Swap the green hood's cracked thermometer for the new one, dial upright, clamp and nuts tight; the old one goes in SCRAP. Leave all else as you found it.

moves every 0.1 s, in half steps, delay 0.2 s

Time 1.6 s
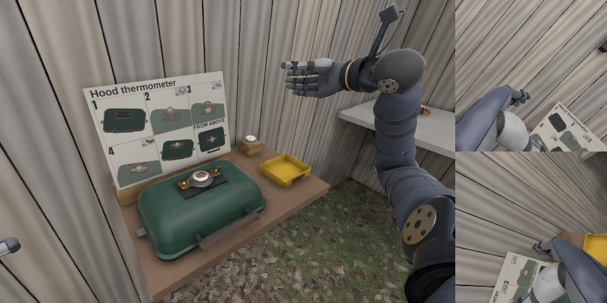C531 R537526390408505539538538585096t515488623i521606624m504606625r487607622l472604602e610583365 L431544287524508597596514475096t515512623i521394624m504394625r487393622l472396602e456618203

hold
B501500495
B503500481
L500500502 B507500462
R503502504 B510500447
R505502503 L501500506 B511499439
B511499438
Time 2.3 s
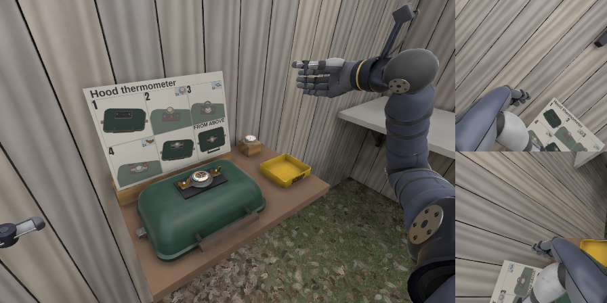C531 R550526393412505547546538581096t515488623i521606624m504606625r487607622l472604602e620583361 L435544300533508594593514466096t515512623i521394624m504394625r487393622l472396602e451618215

B510499444
B508500456
B505500472
R496498499
R496498499 L497500494
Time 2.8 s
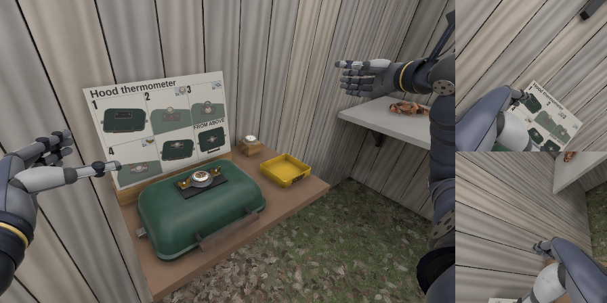C531 R575527395422505563560538571096t515488623i521606624m504606625r487607622l472604602e638583350 L445544326550508586585514449096t515512623i521394624m504394625r487393622l472396602e446618238

hold
L500500498
hold
hold
R500500500
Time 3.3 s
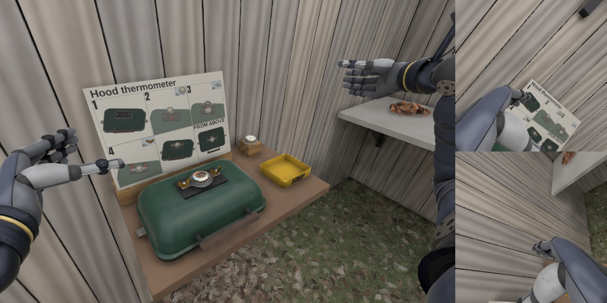C531 R575526395422505563560538571096t515488623i521606624m504606625r487607622l472604602e638583350 L445544325550508586585514449096t515512623i521394624m504394625r487393622l472396602e445618238

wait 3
Lt501500500i500499500
Lt524485503i501491496m500495499r500499500
Lt552455494i502480490m500483497r499490497l499497498
Lt558426475i505465475m500470490r498479491l496495496
Lt531411456i505468474m500462481r496475486l491488490
Lt495425457i504481483m500476486r496474481l489482483
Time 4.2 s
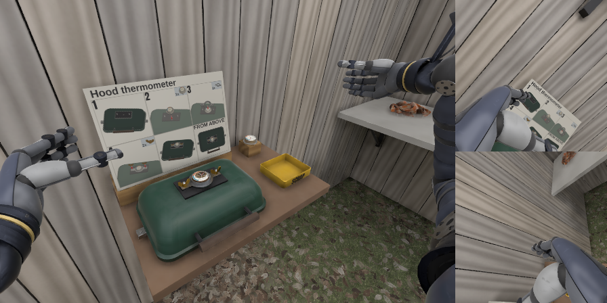C531 R575526395422505563560538571096t515488623i521606624m504606625r487607622l472604602e638583350 L445544325550508586585514449089t553487623i522383619m504383624r487387620l472395602e445618238

Lt481454472m501487489
Lt487481487i500498497m501494494r499494495l496495495
Lt495499501i495514512m500508506r500505504l499498498
Lt494515510i490546527m499552520r502536520l501513510
Lt485529514i491575524m500595500r505582507l507550515
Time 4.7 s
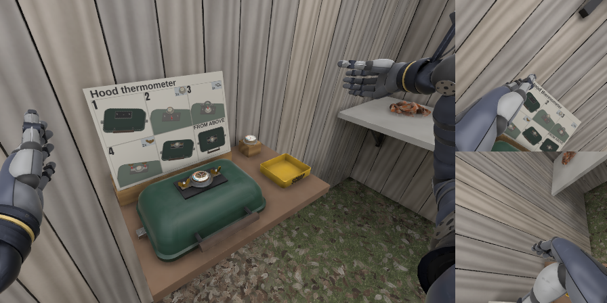C531 R575526395422505563560538571096t515488623i521606624m504606625r487607622l472604602e638583350 L445544325550508586585514449029t562399574i526360601m505350605r483359601l461380589e445618238

Lt473541507i496572510m502589465r506590472l514577491
Lt468543497i500546500m503553450r505562447l514566462
Lt476530493i501518497r503522456l513530455
Lt487514494i500505499
Lt495504498m500501497r500501495
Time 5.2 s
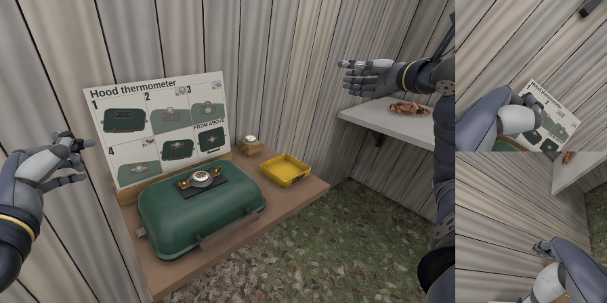C531 R575526395422505563560538571096t515488623i521606624m504606625r487607622l472604602e638583350 L445544325550508586585514449000t531445586i517445627m506455581r489459577l476461575e445618238

Rt502501500i500501500 Lt498502499i500504499l500500498
Rt524515503i501509496m500505499r500501500 Lt498502499
Rt552545494i502520490m500517497r499510496l499503498 Li500503499l500500499
Rt558574475i505535475m500530490r498521491l496505496 Lt499501499i500502499
Rt530589456i505532474m500537481r496525486l491512490
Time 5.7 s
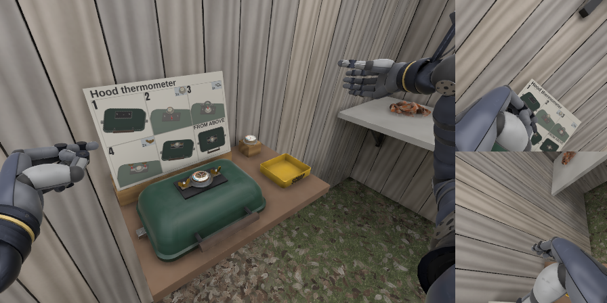C531 R575526395422505563560538571096t528495625i521609623m504609625r487607622l472604602e638583350 L445544325550508586585514449000t522455581i517451625m506456575r490460567l477461560e445618238

Rt494575457i504519483m501529481r496526482l489518483
Rm501515488
Ri500502497m500503496r499505496l496505495
Rt493501500i495486512m499487510r500495505l499502498
Rt494485510i490454527m499445521r501468518l501487510
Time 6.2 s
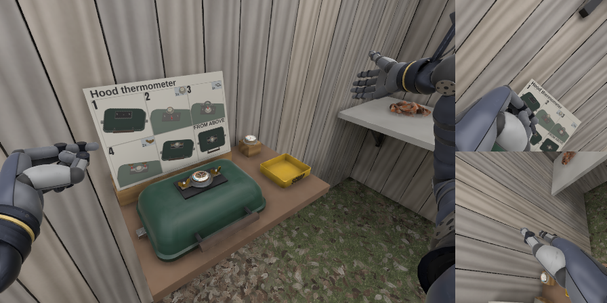C531 R575526395422505563560538571033t563599577i527641600m505651604r483642601l461620589e638583350 L445544325550508586585514449000t521456581i517452624m506456575r490460567l478462560e445618238

Rt486470513i491425524m501406497r504421507l507450515
Rt475458506i496428510m502411464r507408468l514424491
Rt469460495i500454500m502448455r506435449l514434462
Rt476471492i501483497m501485472l514470455
Rt488486495i500496499r501497485
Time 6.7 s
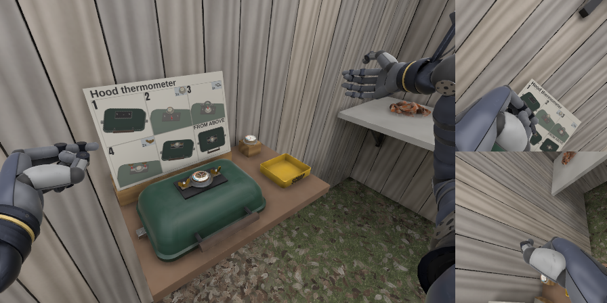C531 R575526395422505563560538571000t540567588i517561628m505550595r488548597l466552597e638583350 L445544325550508586585514449000t521456581i517452624m506456575r490460567l478462560e445618238

Rt495494498m500499494r500500494l501500492
Rt498498499i500496499m500500495l500500498
R496502501500498498500
R486504502501494492500r500500499l500500499
R474508504504488485500i500499500e495502505
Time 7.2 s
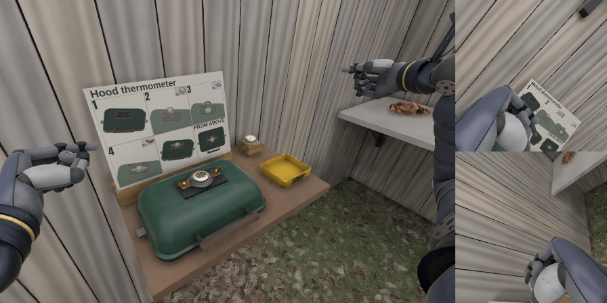C531 R575526395422505563560538571000t522545581i517549625m506544575r490540567l478539560e638583350 L445544325550508586585514449000t521456581i517452624m506456575r490460567l478462560e445618238

R464514506505484479500e489506508
R453518507506478475500e489502508
R442524507507472469500e487502510
R434528506511466464500e484504513
R428532503514462459500e482504513
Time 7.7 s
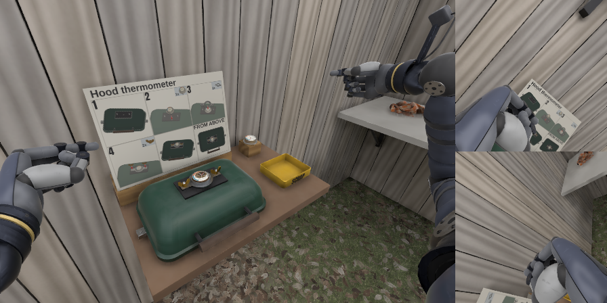C531 R565530396416518551554525580000t521545580i517548625m506544575r490540566l478539560e636583352 L445544325550508586585514449000t521456581i517452624m506456575r490460567l478462560e445618238

R421538500518460457500e482504513
R417544497521456456500e480504513
R414548493523452454500e480502515
R413550489527450455500e478500516
R415552485532450457500e476500516
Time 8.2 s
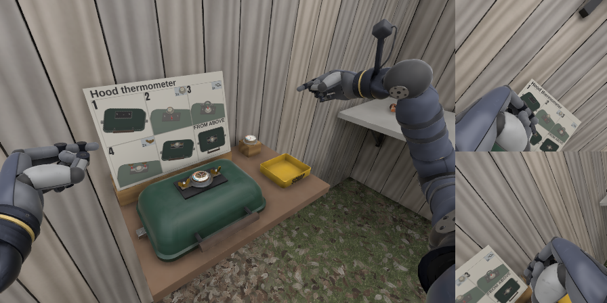C531 R544542396415546524524494597000t521545580i517548625m506544575r490540566l478539560e631583356 L445544325550508586585514449000t521456581i517452624m506456575r490460567l478462560e446618238

R416554481534448458500e473500518
R420556480534450460500e473498518
R426556479535450464500e476496516
R432554478536452468500e480494513
R438554479536454470500e482492513
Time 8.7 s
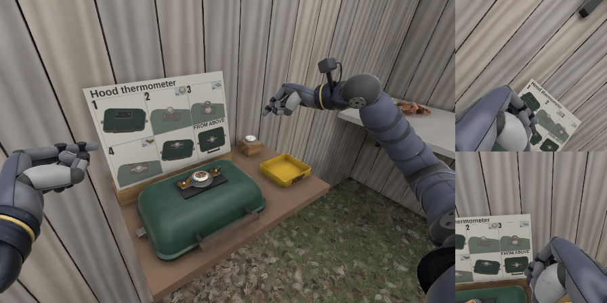C531 R523558391433574506471466590000t521545580i517548625m506544575r490540566l478539560e625582361 L445544325550508586585514449000t521456581i517452624m506456575r490460567l478462560e445618238

R446552480536458474500e483494511
R453548483533460479500e485494510
R459544484529464481500e487492510
R468538487526470484500e489492508
R474532490522476488500e491492505
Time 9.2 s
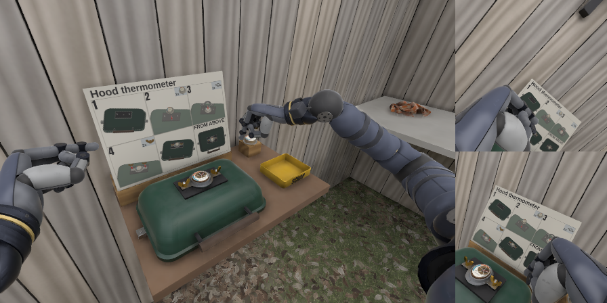C531 R508572386451587508430455556000t521545580i517548625m506544575r490540566l478539560e619580364 L445544325550508586585514449000t521456581i517452624m506456575r490460567l478462560e445618238

R478526491519480491500e493494505
R485520492515484494500e495494505
R491514495510490496500e500494502
R496506499e498498500
R500500500502498500500
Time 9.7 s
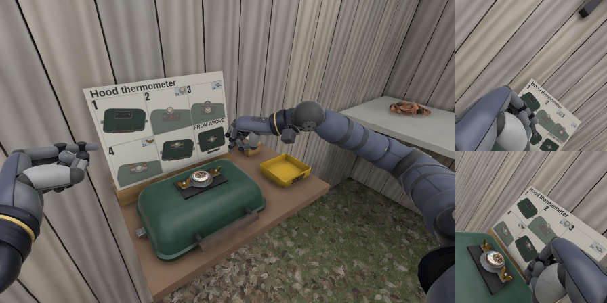C531 R502580383457589515417455533000t521545580i517548625m506544575r490540566l478539560e618578365 L445544325550508586585514449000t521456581i517452624m506456575r490460567l478462560e445618238

hold
R500500500
hold
L503504506497502507500
L511516517493506519500
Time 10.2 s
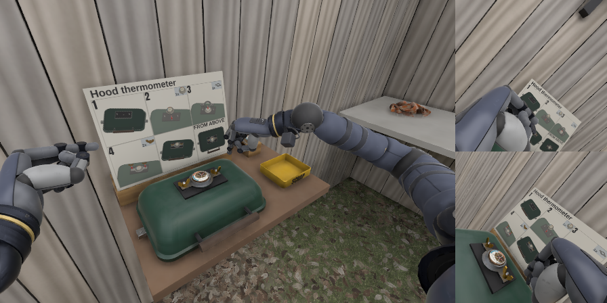C531 R502580383457589516416454531000t521545580i517548625m506544575r490540566l478539560e618578365 L445544325550508586585514449000t521456581i517452624m506456575r490460567l478462560e446618238

L514524524490508530500
L516526528491510534500
L516526528489510534500
L519526529489510532500
L519526529489510532500
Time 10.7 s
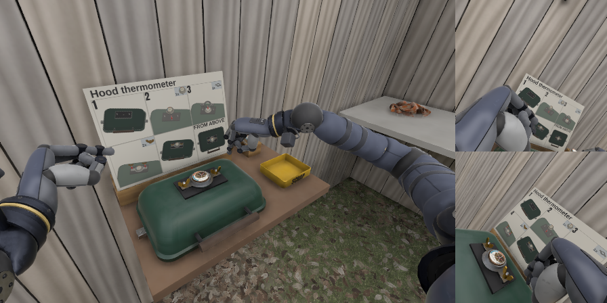C531 R502580383457589516417454531000t521545580i517548625m506544575r490540566l478539560e618578365 L449551332551530580574531441000t521456581i517452624m506456575r490460567l478462560e442615237

L518526527489510534500
L518526527489510534500
L518526527489510532500
L519526529489508532500
L519526529489508534500
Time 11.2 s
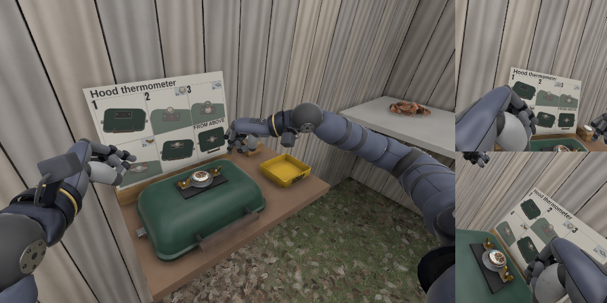C531 R502580383457589516416454531000t521545580i517548625m506544575r490540566l478539560e618578365 L453558339547551572558544431000t521456581i517452624m506456575r490460567l478462560e437609238

L519526529489510534500
L520526527489510532500
L520528527489510532500
L521528529489510534500
L519526529489510534500
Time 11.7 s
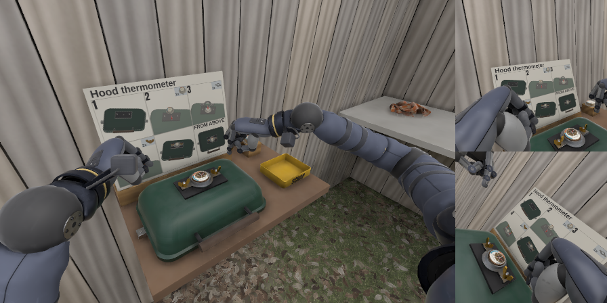C531 R502580383457589516416454531000t521545580i517548625m506544575r490540566l478539560e618578365 L458567346533571562536551422000t521456581i517452624m506456575r490460567l478462560e435603243

L521526529489510532500
L521528529489510532500
L522528527489510532500
L520528527489508534500
L521528529491508534500
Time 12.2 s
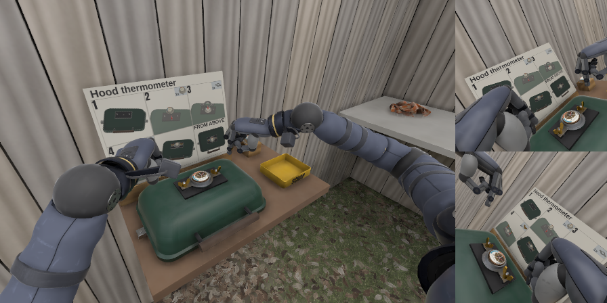C531 R502580383457589516416454531000t521545580i517548625m506544575r490540566l478539560e618578365 L463575354514585551513550414000t521456581i517452624m506456575r490460567l478462560e434596250

L518524524492508528500
L510512511
hold
L500498498500500500500
hold
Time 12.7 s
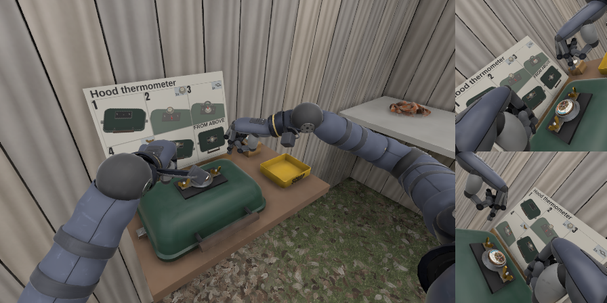C531 R502580383457589516417454531000t521545580i517548625m506544575r490540566l478539560e618578365 L466580358500589546499546411000t521456581i517452624m506456575r490460567l478462560e435593255

R491514497 L509512509
R474542492 L529538528
R466558487498502500500 L538556537
R474556492 L531556530
R487546496 L519548517
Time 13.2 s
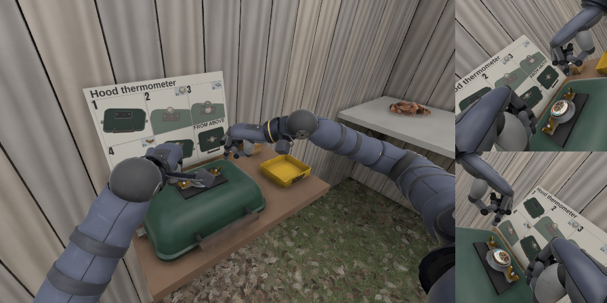C531 R498587382457589516417455532000t521545580i517548625m506544575r490540566l478539560e614583365 L471587363500589545499545411000t521456581i517452624m506456575r490460567l478462560e439597258

R495536497 L509542505
R500526502 L503530504
R504514512 L502516512
R503504518 L503504518
R500500516 L501498518
